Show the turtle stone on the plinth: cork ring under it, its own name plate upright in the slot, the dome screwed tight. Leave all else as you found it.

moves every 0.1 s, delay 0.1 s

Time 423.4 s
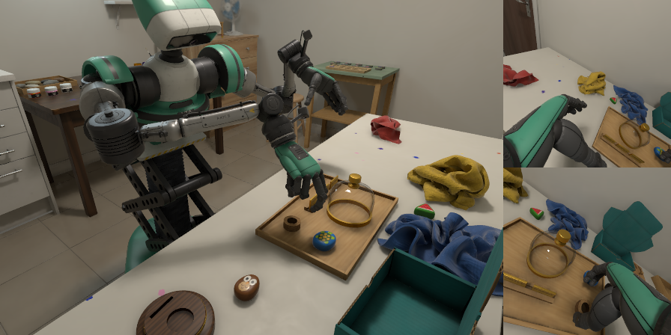C528 R528602401500600500566500424059t515510625i524584626m506584625r490541566l479539560e429562401 L555566476496564423402482490096t515512623i521394624m504394625r487393622l472396602e532590574

Rr500499500
hold
R500499500
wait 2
R498499499500496500500
R496498498500492500500
R494497495500488500500
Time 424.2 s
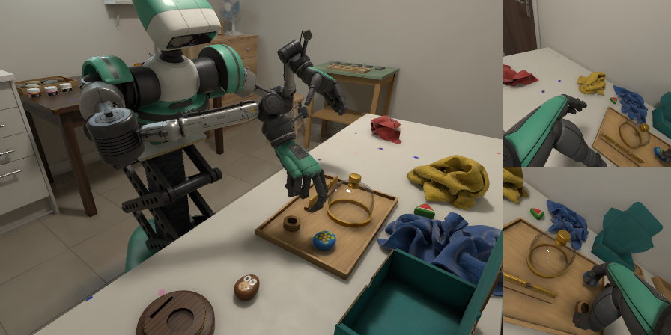C528 R528601401500600500568500427059t515510625i524584626m506584625r490540566l479539560e427562401 L555566476496564423402482490096t515512623i521394624m504394625r487393622l472396602e532590574

R492497494500484500500
R491497493500482500500
R491497493500481500500e481498492
R492498493500482500500
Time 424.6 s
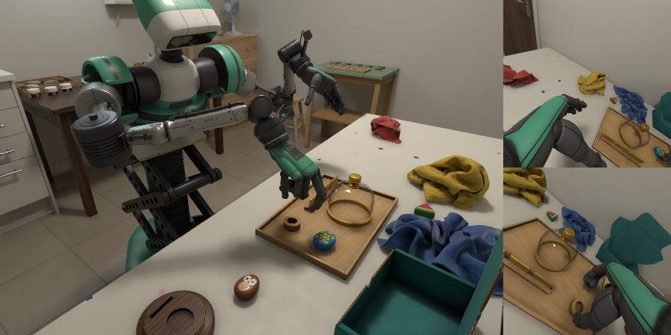C528 R525600398500600500583500445059t515510625i524584626m506584625r490540566l479539560e420562398 L555566476496564423402482490096t515512623i521394624m504394625r487393622l472396602e533590574

R492498494500483500500
R494499495500486500500
R495501497500491500500
R498501498500496500500
